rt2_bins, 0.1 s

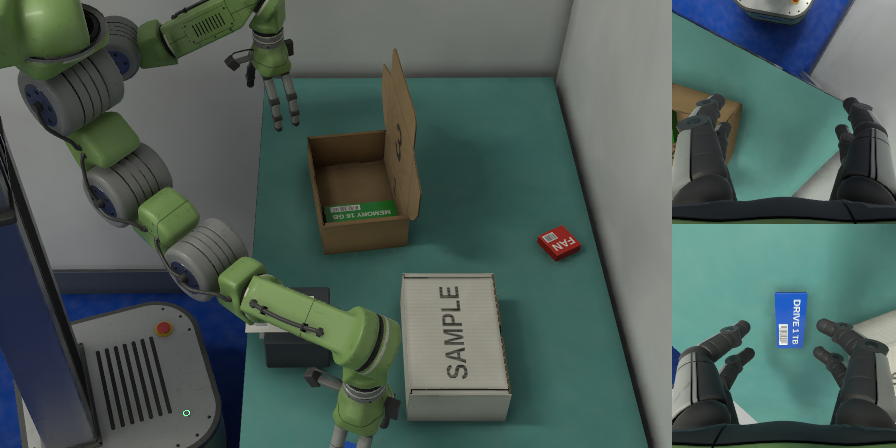R 365 -673 106, -1 0 -100, 67 74 -1, 73, tips 18 -45 146, 18 44 146, -18 44 146, -18 -46 147. L 455 108 120, 0 0 -100, -12 99 0, 126, tips 18 74 146, 18 -74 147, -18 -74 146, -18 74 146. Base. Camera 99 -1330 1355, 22 64 -74, 95 -32 0

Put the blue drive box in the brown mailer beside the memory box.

0 131 128 120 128 127 127 120 128 131 128 128 125 128 128 125 128 128 131 128 128 128 128 128 128 128 0 128 128 128 128 128 128 128 128 128 128 128 128 128 128 128
